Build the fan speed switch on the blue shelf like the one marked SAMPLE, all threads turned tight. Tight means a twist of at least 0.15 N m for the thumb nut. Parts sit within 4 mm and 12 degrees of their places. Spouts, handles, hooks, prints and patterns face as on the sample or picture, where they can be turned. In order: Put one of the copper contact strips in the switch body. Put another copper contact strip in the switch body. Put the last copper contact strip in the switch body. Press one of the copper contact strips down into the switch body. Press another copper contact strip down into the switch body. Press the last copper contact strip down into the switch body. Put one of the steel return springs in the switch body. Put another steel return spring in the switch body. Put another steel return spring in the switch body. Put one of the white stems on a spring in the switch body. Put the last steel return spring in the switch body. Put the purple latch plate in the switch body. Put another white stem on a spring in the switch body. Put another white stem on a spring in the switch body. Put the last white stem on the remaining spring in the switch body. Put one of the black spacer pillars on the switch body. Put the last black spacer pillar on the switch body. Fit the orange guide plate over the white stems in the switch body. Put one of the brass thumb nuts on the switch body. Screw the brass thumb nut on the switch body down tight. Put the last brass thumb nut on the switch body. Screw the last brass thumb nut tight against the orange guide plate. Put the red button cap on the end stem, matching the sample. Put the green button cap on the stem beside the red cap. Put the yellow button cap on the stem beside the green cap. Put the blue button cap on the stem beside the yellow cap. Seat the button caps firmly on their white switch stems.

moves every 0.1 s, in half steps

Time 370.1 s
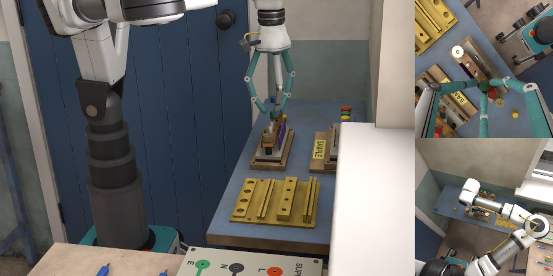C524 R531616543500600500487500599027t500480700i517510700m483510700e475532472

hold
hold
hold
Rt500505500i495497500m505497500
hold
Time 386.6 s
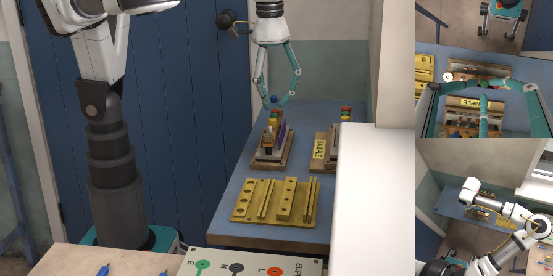C524 R531611545500600501559499580027t500480699i517510700m482510700e475527474

R515518630500494500500
R514524638500494500500
R514526640500494500500
R514528640500494500500e583510598
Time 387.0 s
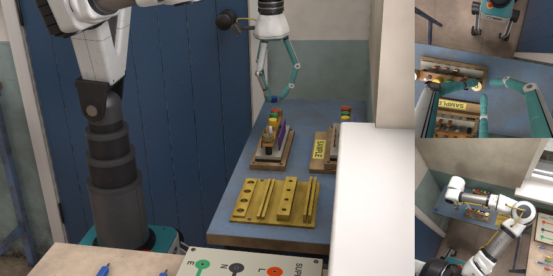C524 R533614566500600500557500582027t500480699i517510700m482510700e489527487

R514528640500494500500e577510602
R514528640500494498500e571512606
R514528640500494498500e567516614
R514528640502494500500e561522616
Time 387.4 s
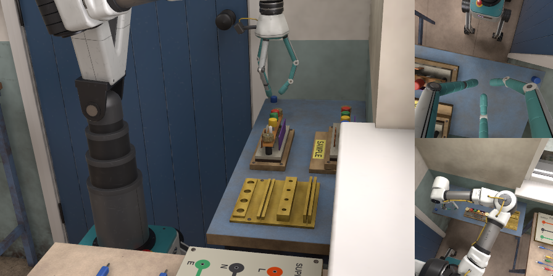C524 R536619588500600499554501584027t500480699i517510700m482510700e502528505

R516528640502494500500e555526619
R514528640502494500500e547526619
R514528636500494498500
R511530620
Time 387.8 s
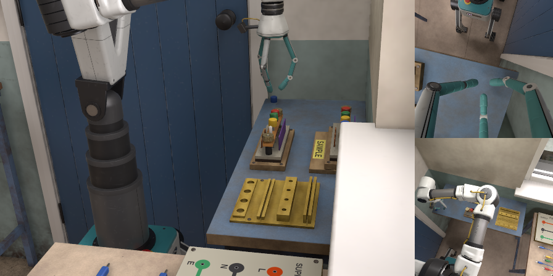C524 R539624610499600500551501586027t500480699i517510700m482510700e510532525

R509534600500496498500
R506538568
R503536540
R500528518
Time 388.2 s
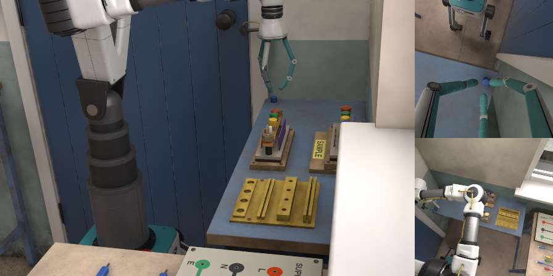C524 R540630623500600499550501587027t500480699i517510700m482510700e513537537

hold
hold
hold
hold
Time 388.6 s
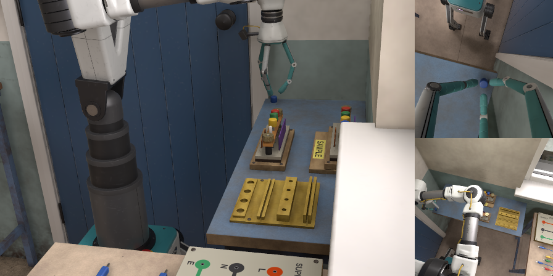C524 R540632623500600500550500587027t500480699i517510700m482510700e513538538

R498508502
R498518502
R498526502
R498526502
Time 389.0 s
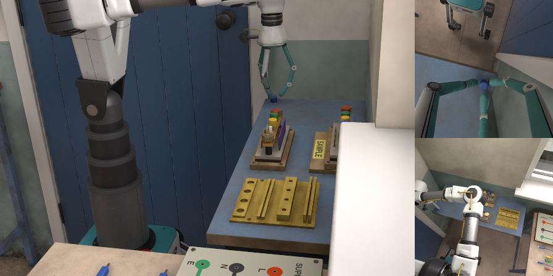C524 R540634623500600500550500587027t500480699i517510700m482510700e514539538

R498520502
hold
hold
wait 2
Rt500507500i494497500m506497500
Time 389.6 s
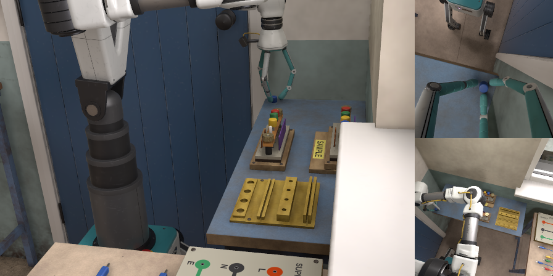C524 R540637623500600500550500587027t500480699i517510700m482510700e514541538

hold
hold
Rm503498500
Rt500502500i497498499m505497499
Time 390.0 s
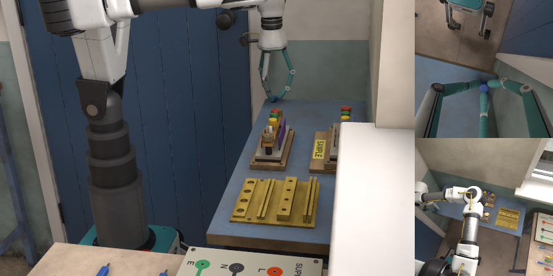C524 R540637623500600500550500587017t500486700i513507700m486508700e514541538

Rt500503500i496497499m507496499
Rt500504500i494497498m508495498
Rt500505499i493497497m509494497
Rt500506498i492497497m509494496
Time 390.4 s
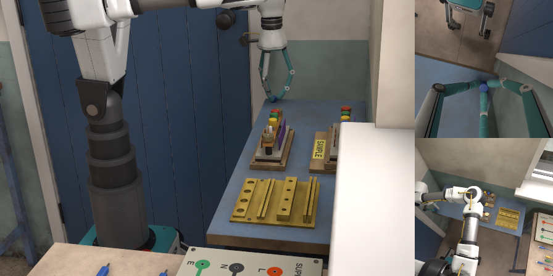C524 R540636623500600500550500587016t500486700i512507700m488507700e514541538

Rt500507497i491497497
hold
hold
hold
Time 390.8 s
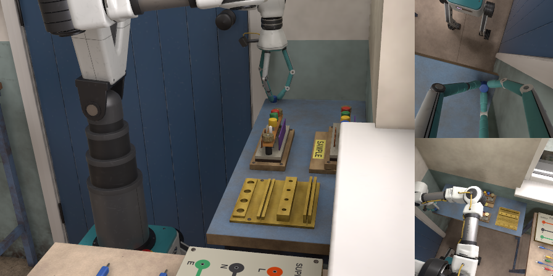C524 R540637623500600500550500587015t500487699i512507700m487507700e514541538

R498484498
R498468490e496478488
R495456470e493470468
R491454444e487466444
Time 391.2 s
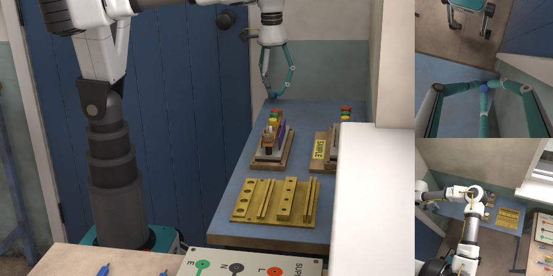C524 R540632621500600500550500587015t500487699i512507700m487507700e513538536

R486456414e480470413
R485458390e471472391
R481458375e461472379
R479458369e453472377
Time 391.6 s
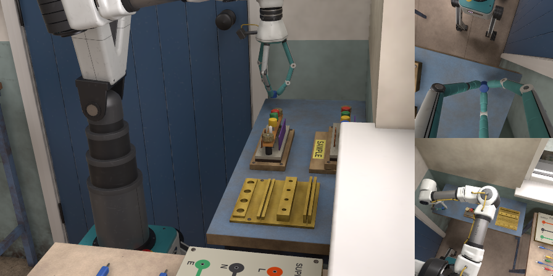C524 R538626603501600500550500587015t500487699i512507700m487507700e509533521

R479458369e445470379
R479460369
R481458369
R479458369
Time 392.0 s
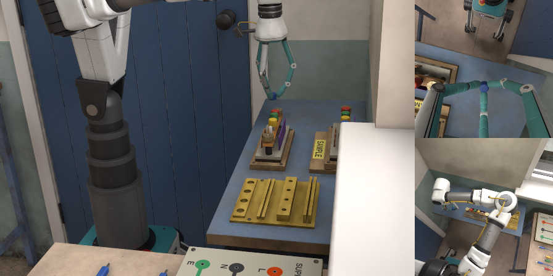C524 R535619582501600500550499587015t500487699i512507700m487507700e500529502

R479458369
R479458369e415486396
R479458367e410486404
R481458367e406488410
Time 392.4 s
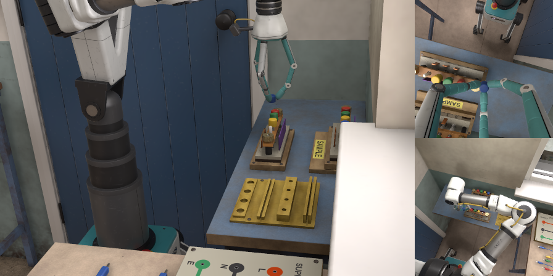C524 R532613561501600500550499587015t500487699i512507700m487507700e487527485

R481458369e404494415
R481460371e402498421
R481470379e410508432
R483484392e417510442
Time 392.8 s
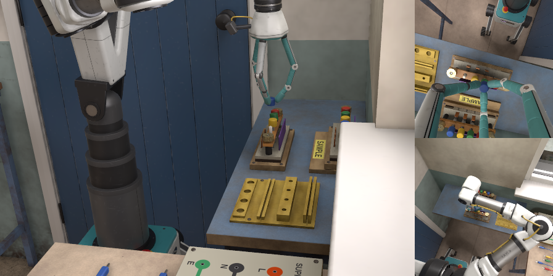C524 R529607540500600500550499587015t500487699i512507700m487507700e472526472

R486508416
R490530442
R493544466
R496544484
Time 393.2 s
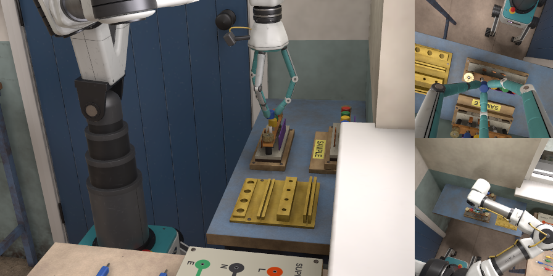C524 R528612530500600500550500587015t500487699i512507700m487507700e464529466

R500530496
hold
hold
hold
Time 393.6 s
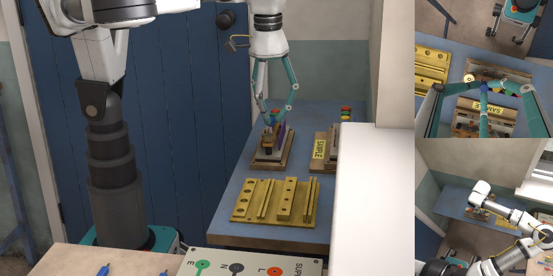C524 R528615530500600500550500587015t500487699i512507700m487507700e464531465

R498498502
hold
Rt500503499i496497499m505497498
R498500502t500510496i487492495m514492494
R496502500t500517493i478487490m523487489
R496504502t500520492i475486488m526485488
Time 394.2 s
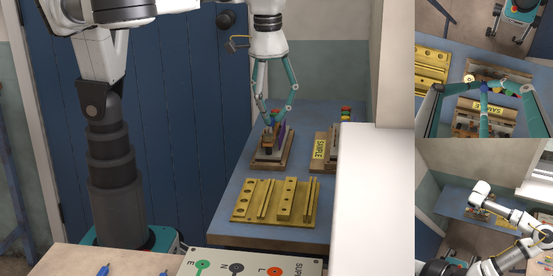C524 R528615530500600500550500587014t500488699i512507700m488508700e464531465

Ri475486488m525484488
R498504502
R500506502
R500508502t500518494
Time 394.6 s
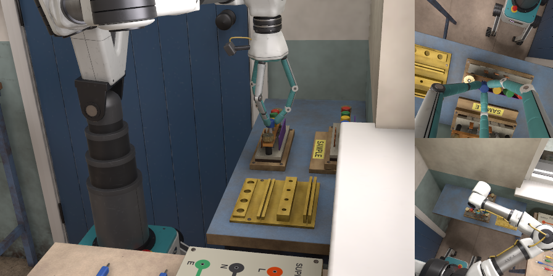C524 R527616530500600500550500587013t500488698i512507699m488508700e463532465

R498508502
R498510502
R498512502
R498514502i475487489
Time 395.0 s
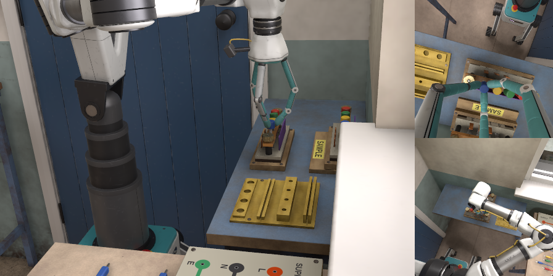C524 R527617530500600500550500587013t500488699i511507699m488507699e464532465

R498516502
R498518500
R498520500
hold
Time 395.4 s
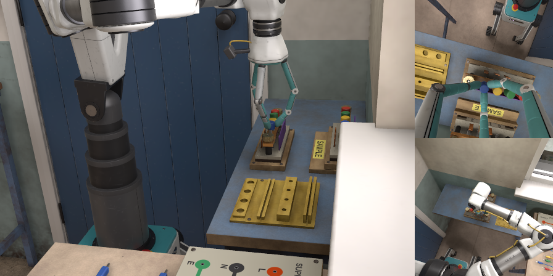C524 R528618530501600500550500587013t500488699i511507699m488507699e464533465

hold
Rt500519493i476485489
hold
hold
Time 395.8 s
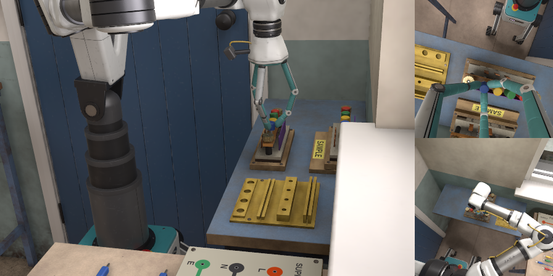C524 R528618530501600500550500587013t500488698i511507699m488507699e464533465

R498518502
hold
R496518502
hold
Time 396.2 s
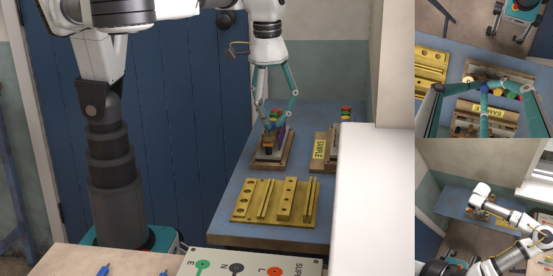C524 R528619530501600500550500587013t500488698i511506699m489507699e464533465

hold
hold
R498518500
hold
hold
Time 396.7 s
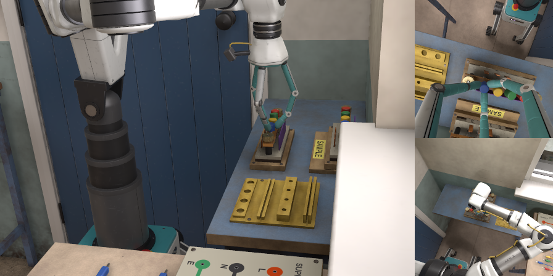C524 R528619530501600500550500587013t500488698i512507699m489508699e464534465

R498518502
hold
R496516502
hold
hold
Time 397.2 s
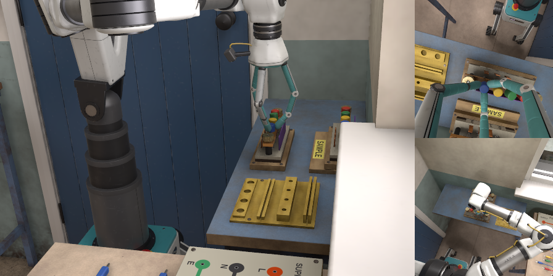C524 R528619530501600500550500587013t500488698i511506699m489508699e464534465

R498512502t500509497i487493495m513492495
R498508502t500499500i500500501m501500500
R498504502i501500500m499500500
R498502502t500499500i501501500m499501500
R496498502t500498500i501501500m498501500
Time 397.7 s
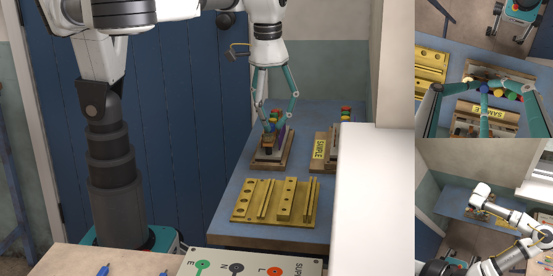C524 R528620530500600500550500587017t500486699i513508699m487509699e464534465

Rt500497500i502501500m498501500
R498494504t500496500i503502500m497502500
Rm497501500
Rt500498500i502501500
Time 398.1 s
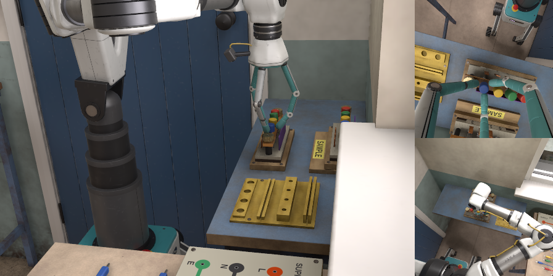C524 R527619530500600500550500587025t500482699i516509699m484511699e464534465

Rt500498500
Rt500498501
hold
R498496502
R498486502500498500500
R498474502500496500500
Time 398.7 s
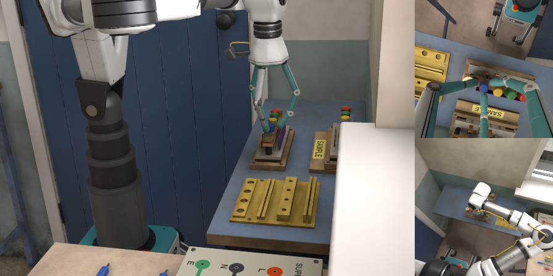C524 R527618530500600500549500587027t500480700i517510699m483510699e464533465

R498456502500484500500e490480498
R498448504500472500500e492474502
R500454504500464500500
R500470504500464500500
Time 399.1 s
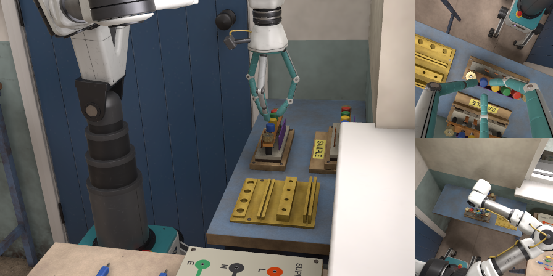C524 R527612530500600500539500592027t500480700i517510699m483510699e463530465

R500492504500472500500
R500506502500480500500
R498508502500488500500
hold
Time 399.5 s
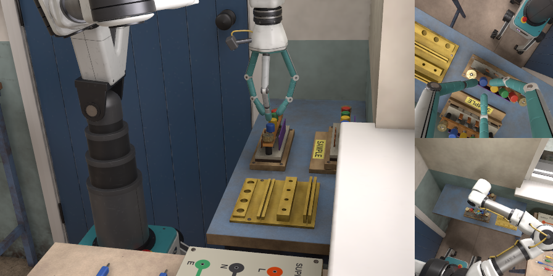C524 R528612530500600500526500597027t500480700i517510699m483510699e463530465

hold
hold
hold
Rt500513500i489494500m512493500
hold
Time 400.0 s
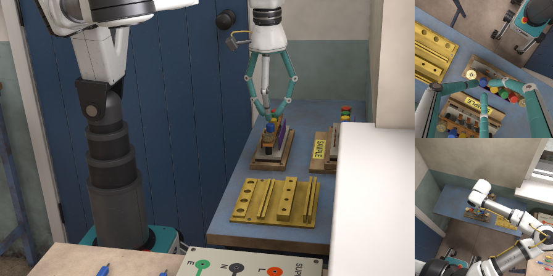C524 R527612530500600500525500597015t500487700i512507699m488507700e463530465

Rt500511500m510494500
Ri496498500
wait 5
R498506502
R498512500
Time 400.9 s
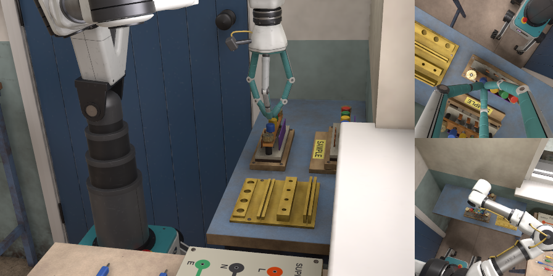C524 R527612530500600500525500597002t500493700i506504699m494504700e463530465

R498516500
R500516502
R500516502498500500500
R500516504
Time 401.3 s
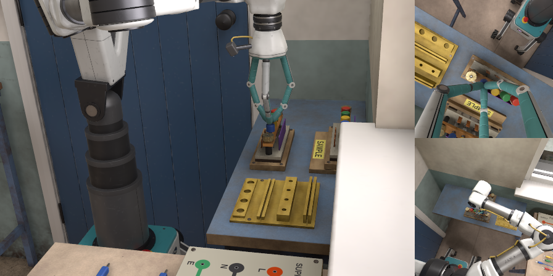C524 R527615530500600500525500597002t500493700i506504699m494504700e463532465

R498514504
R498512504
R498516504t500501499
R498518504t500503499i499499501m500500501
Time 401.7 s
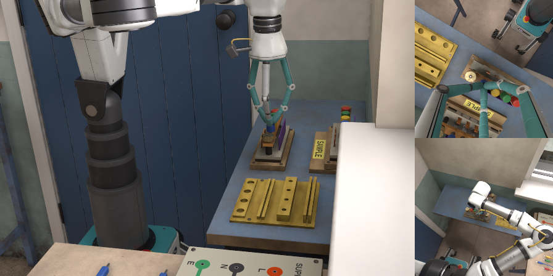C524 R528616530500600500525500597001t500492700i506503699m495503699e464532465

R498518502t500504499
Rt500506499i499500502m500501502
Rt500507499i499500503m499502503
Rt500509498i499501503
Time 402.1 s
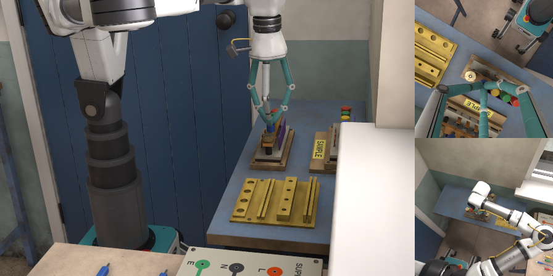C524 R528616530501600500525500597001t500492700i506503699m495503699e464532465

hold
hold
R498506502
R498494502
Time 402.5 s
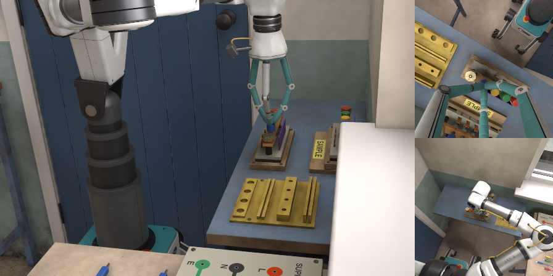C524 R528616530501600500525500597000t500495700i505504700m494503700e464532465

R500482508t500498500m500500499
R500476516t500498500m500498497
R505476530
R507484542m501499499e526482519
